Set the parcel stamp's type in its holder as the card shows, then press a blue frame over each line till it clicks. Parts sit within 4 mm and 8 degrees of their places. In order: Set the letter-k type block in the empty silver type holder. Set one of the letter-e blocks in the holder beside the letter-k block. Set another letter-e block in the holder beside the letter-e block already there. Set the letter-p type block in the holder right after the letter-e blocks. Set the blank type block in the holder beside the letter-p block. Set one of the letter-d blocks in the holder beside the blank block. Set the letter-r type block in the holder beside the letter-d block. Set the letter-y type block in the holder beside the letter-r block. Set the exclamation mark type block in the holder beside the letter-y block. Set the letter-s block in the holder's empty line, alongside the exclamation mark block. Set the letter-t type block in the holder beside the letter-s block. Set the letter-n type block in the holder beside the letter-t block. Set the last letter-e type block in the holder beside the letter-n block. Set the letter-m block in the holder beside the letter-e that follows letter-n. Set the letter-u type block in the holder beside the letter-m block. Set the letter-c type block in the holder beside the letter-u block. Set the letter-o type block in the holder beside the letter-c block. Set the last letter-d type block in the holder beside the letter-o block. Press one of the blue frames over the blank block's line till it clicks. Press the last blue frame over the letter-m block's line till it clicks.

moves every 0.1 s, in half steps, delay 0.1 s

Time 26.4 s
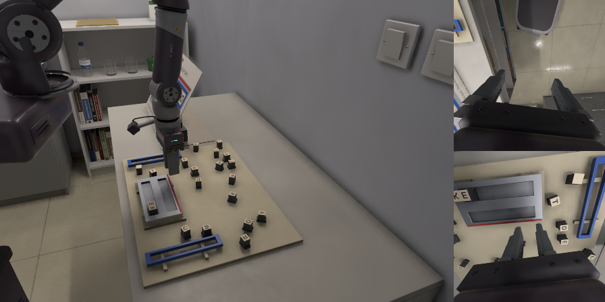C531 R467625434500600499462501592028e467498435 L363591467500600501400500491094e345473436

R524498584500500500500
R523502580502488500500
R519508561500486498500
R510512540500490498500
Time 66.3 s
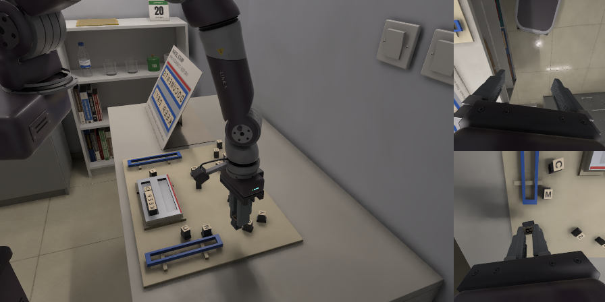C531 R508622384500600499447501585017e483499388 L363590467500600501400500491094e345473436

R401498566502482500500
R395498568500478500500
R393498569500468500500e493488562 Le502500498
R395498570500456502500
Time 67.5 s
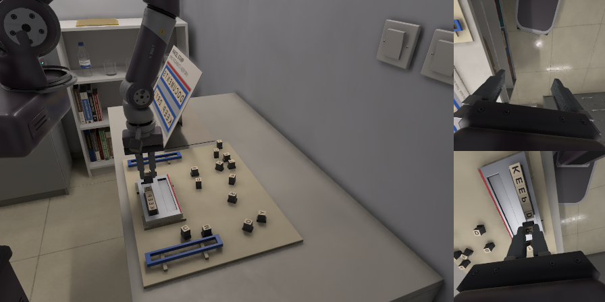C531 R451624423500600500405500468017e467500434 L363591467500600501400500491094e345473436

R494520501
R498512500
R500504500
hold
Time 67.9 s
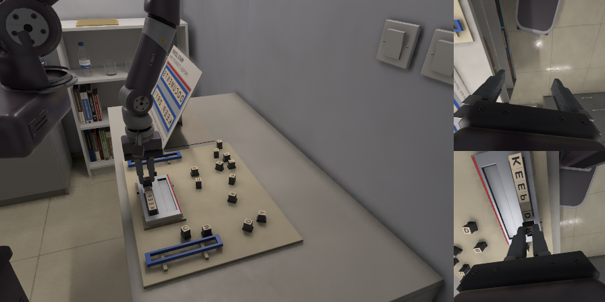C531 R450627423500600500406500466017e468504435 L363591467500600501400500491094e345473436

hold
R498500498
hold
R497500495
R497500493
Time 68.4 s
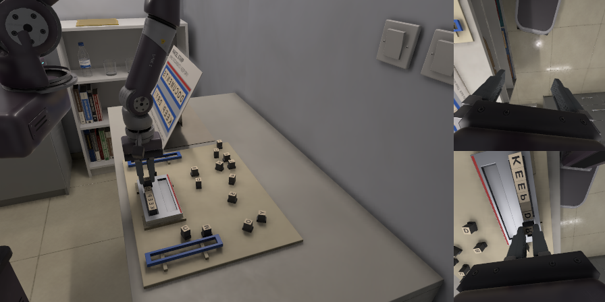C531 R450627423500600500406500466017e468504435 L363591467500600501400500491094e345473436

R497500492500498500500
R497500492
R497504493
R496508497
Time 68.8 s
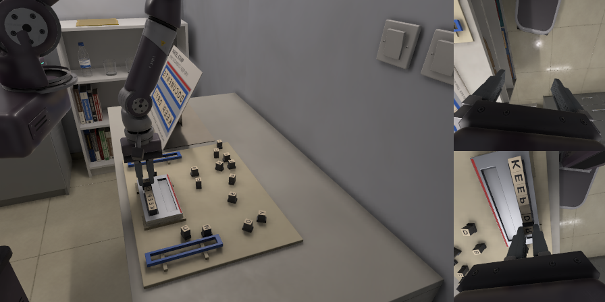C531 R450628422500600500406500465017e469505434 L363591467500600501400500491094e345473436

R498508498
R500508498
R498508498
R498508500
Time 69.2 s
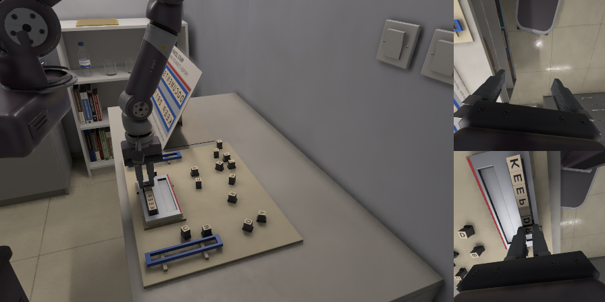C531 R450630422500600500406500465017e469508434 L363591467500600501400500491094e345473436

R498508500
R498508498
R498498498
hold
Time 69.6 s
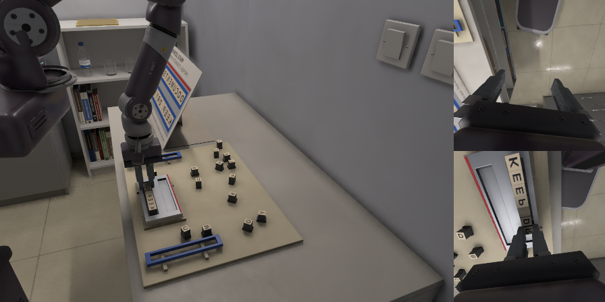C531 R450631422501600500406501465017e469508435 L363591467500600501400500491094e345473436

hold
hold
hold
hold
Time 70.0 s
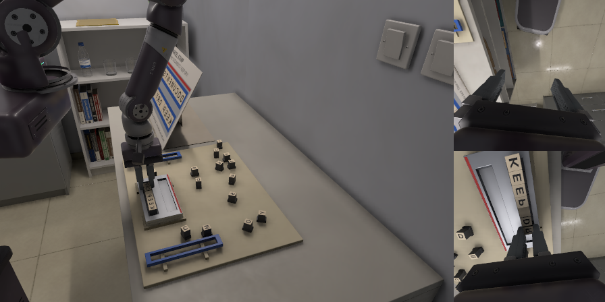C531 R450631422500600500406500465017e469508434 L363591467500600501400500491094e345473436

R501498494
R501498490
hold
hold
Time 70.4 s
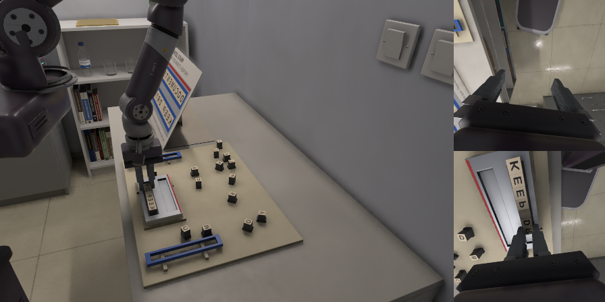C531 R450631421500600501406500465017e470508433 L363591467500600501400500491094e345473436

R498498498
hold
hold
hold
R498498498500500500511
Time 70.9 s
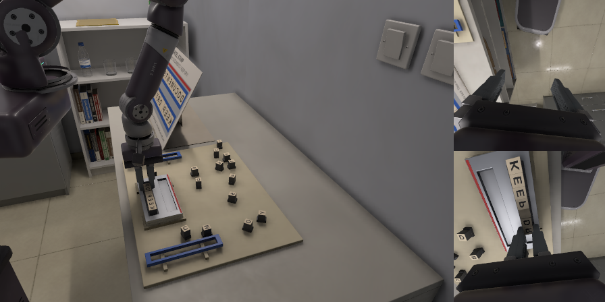C531 R450631421500600500406500465017e470508433 L363591467500600501400500491094e345473436

hold
R501498496
R500492498
R498484498
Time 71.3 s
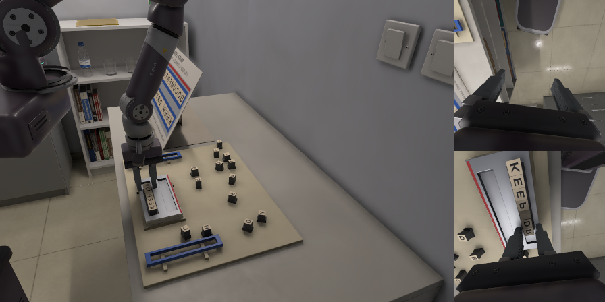C531 R450631421500600500406500465028e470508433 L363591467500600501400500491094e345473436

R500476498
R505470497
R522478489500506500500
R545488484500510500500
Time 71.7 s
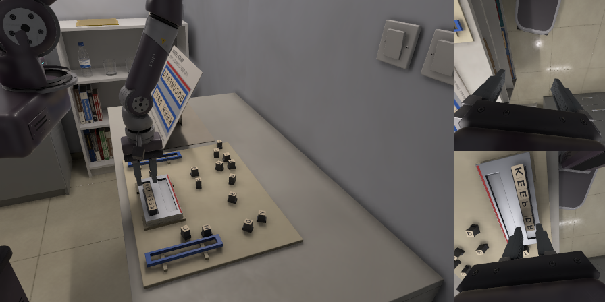C531 R452625420500600500406500466028e470503431 L363591467500600501400500491094e345473436

R572496474500514500500
R596498466500520500500
R611500460498522500500
R621500459498524500500
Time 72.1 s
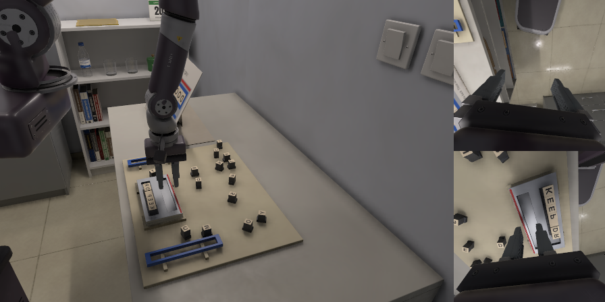C531 R473625413500600501402500480028e478498414 L363591467500600501400500491094e345473436

R627498458498526498500
R627498458498526498500
R625498460500526500500
R625498458500526500500
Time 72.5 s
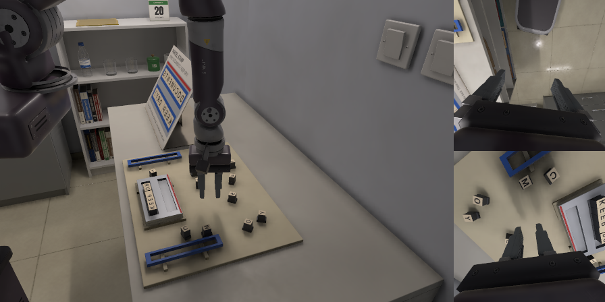C531 R497625405500600500400500497028e482499405 L363591467500600501400500491094e345473436

R615498460498522498500
R598500464498520498500
R572506474498516498500
R549510483498510498500
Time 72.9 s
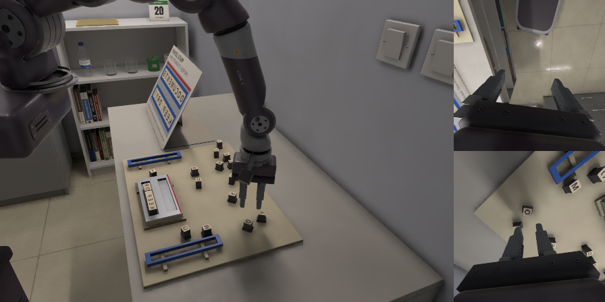C531 R523625396499600500401499515028e488508396 L363590467500600501400500491094e345473436

R525510494
R506508499500502498500
R500504500
hold
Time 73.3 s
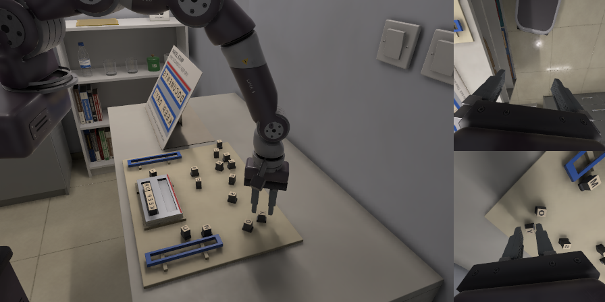C531 R526627395500600500401500517028e489511396 L363591467500600501400500491094e345473436

hold
R498504500
R498510500
R498518502
R498522502
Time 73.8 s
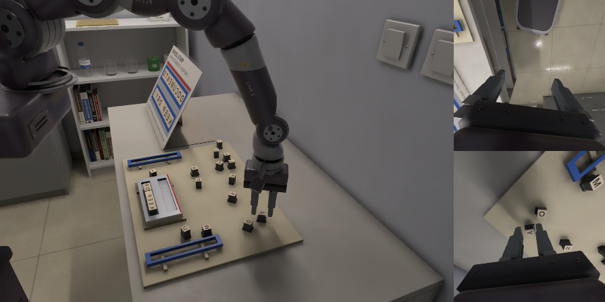C531 R526629395500600500401500517028e489513396 L363591467500600501400500491094e345473436

R498520500
R500512500500500498484
hold
hold
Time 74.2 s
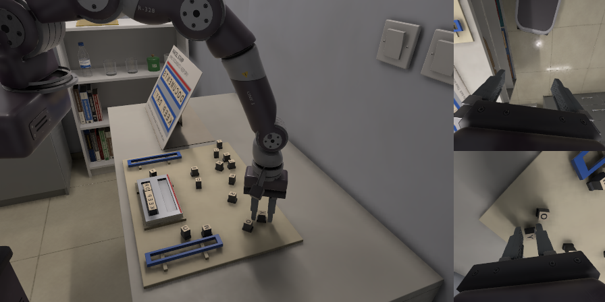C531 R526634395500600500401500517017e490517396 L363591467500600501400500491094e345473436

hold
hold
R498490498
R498476498
R496458499500502500500
